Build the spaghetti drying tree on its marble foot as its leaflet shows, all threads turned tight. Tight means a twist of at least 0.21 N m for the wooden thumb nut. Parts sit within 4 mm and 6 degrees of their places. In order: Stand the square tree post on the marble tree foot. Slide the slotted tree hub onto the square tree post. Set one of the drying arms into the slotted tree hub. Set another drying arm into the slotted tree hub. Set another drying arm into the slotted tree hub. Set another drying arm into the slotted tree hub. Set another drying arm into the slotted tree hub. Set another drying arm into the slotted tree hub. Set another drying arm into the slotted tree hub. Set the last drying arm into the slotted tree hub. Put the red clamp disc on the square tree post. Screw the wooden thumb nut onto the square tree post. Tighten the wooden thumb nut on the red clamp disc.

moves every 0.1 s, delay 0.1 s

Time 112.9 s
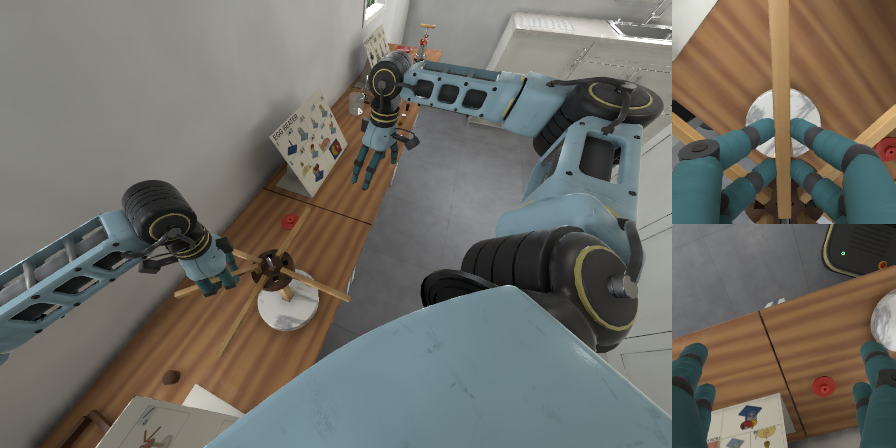C555 R525595365500600499435500424112t518434631i519567631m481566631r481434631e587538321 L440609295499600501463499593006t519510631i519487630m481488631r481511630e392562236

L500506499
L500506499
L500506499
L500506498
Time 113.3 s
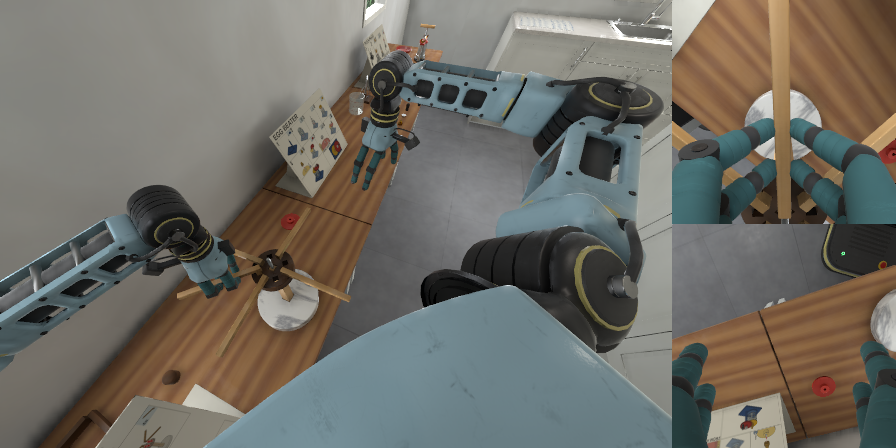C555 R525595365500600499435500424112t518434631i519567631m481566631r481434631e587538321 L440612295499600501463499593006t519510631i519487630m481488631r481511630e392563236

L500506498
L499506498
L499506498
L499505498
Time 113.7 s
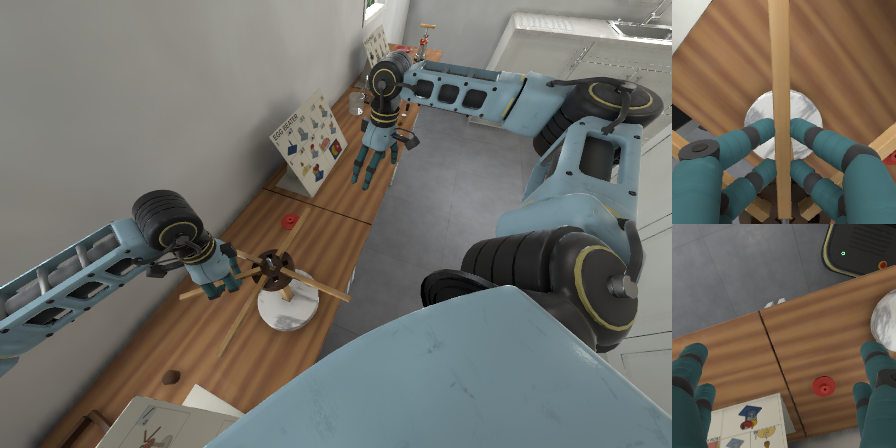C555 R525595365500600499435500424112t518434631i519567631m481566631r481434631e587538321 L440614295499600501463499593006t519510631i519487630m481488631r481511630e392564235

hold
hold
hold
Lt500492496i500515493m500514493r500487494
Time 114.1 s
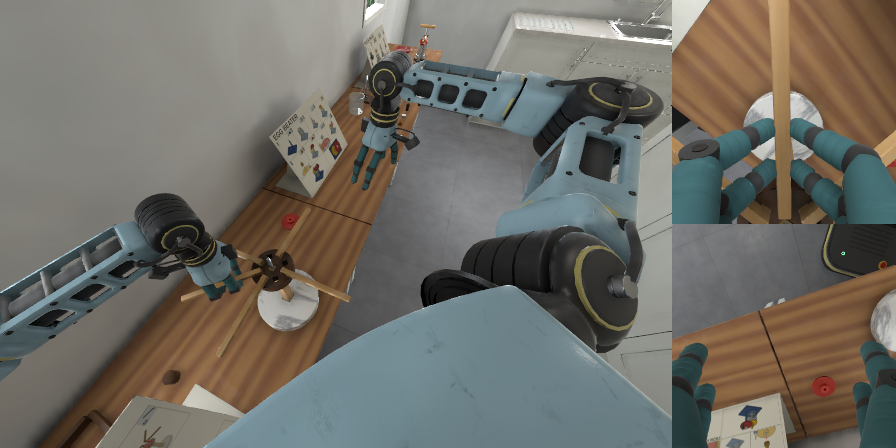C555 R525595366500600499435500424112t518434631i519567631m481566631r481434631e587538321 L440615295499600501463499593007t519510631i519487630m481489630r481511630e392564235

Lt500497499i500505498m500505498r500496498
Lt500501500i500499500m500499500r500501500
L500499499t500503500i500497500m500497500r500503500
Lt500505500i500495500m500495500r500505500
Lt500507500i500494500m500494500r500506500
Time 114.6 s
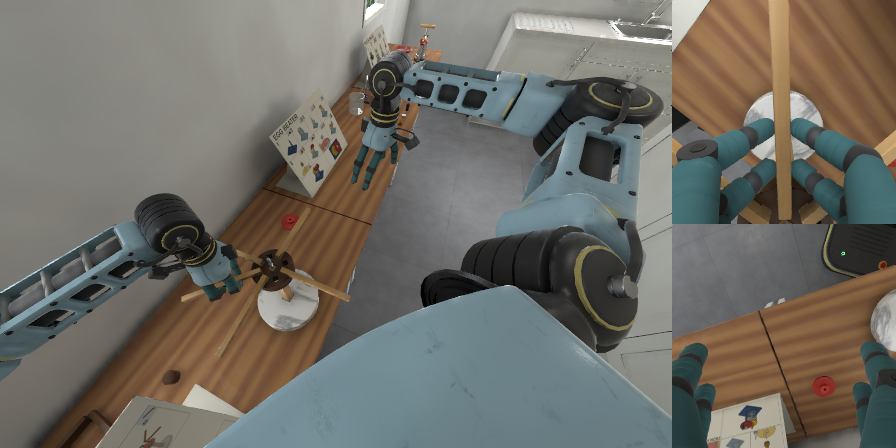C555 R525595365500600499435500424112t518434631i519567631m481566631r481434631e587538321 L440615295499600501463499593011t519513631i519485631m481486631r481514630e392564235

Lt500505500i500496500m500496500r500504500
Li500499501r500502501
hold
Li500501500
L500498498
L500489498
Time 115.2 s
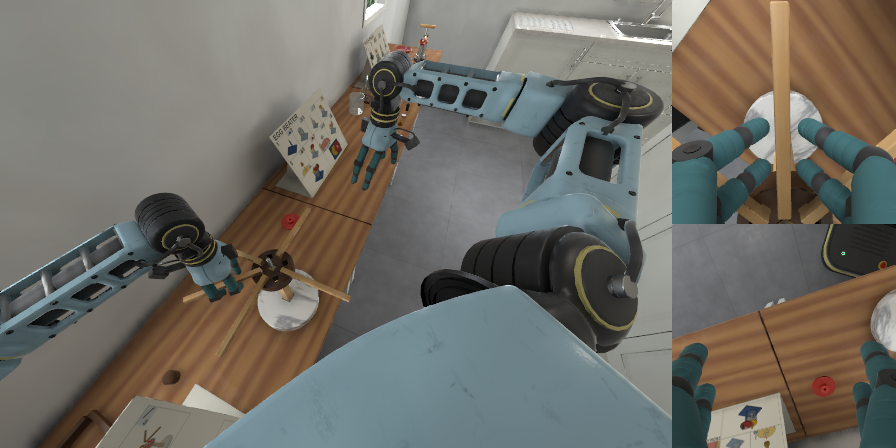C555 R525595365500600499435500424112t518434631i519567631m481566631r481434631e587538321 L440615295499600501463499593021t519518631i519481631m481482631r481518631e392564235

L498479497
L491472489500502500500
L481471478500504500500
L468477464500506500500
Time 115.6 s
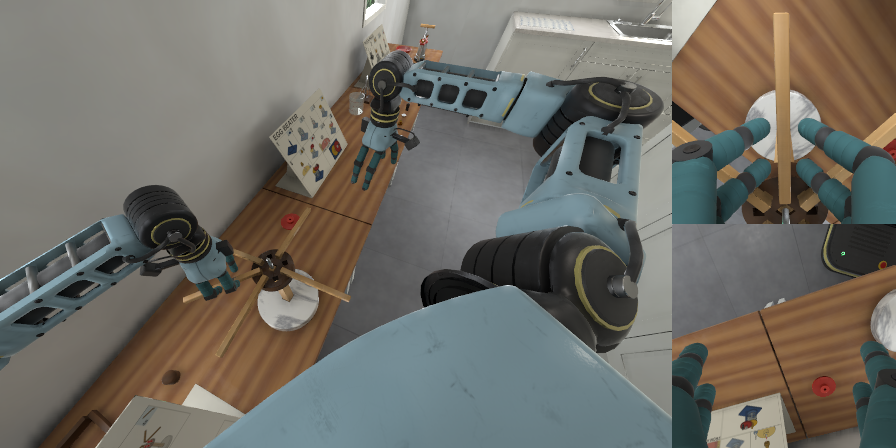C555 R525595365500600499435499424112t518434631i519567631m481566631r481434631e587538321 L438608293499600501464498593020t519518631i519482631m481482631r481518631e389560232

L457486452499507500500
L451493445499508500500
L449498443499509500500
L449502442499510500500
